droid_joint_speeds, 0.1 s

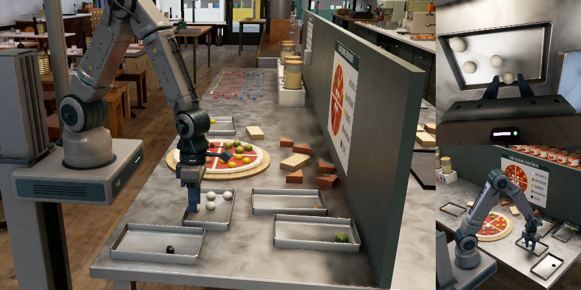R joints 24 28 -4 125 5 28 -30, 424 -182 31, 1 0 -100, -2 -100 0, 40. Torso joints 556. Base. Camera 607 -1195 564, -11 94 -34, 99 12 0

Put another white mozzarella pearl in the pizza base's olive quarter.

[0.01, 0.04, 0.01, 0.00, 0.01, -0.05, -0.01, 0.64, 0.000, 0.000, 0.000, 0.00]
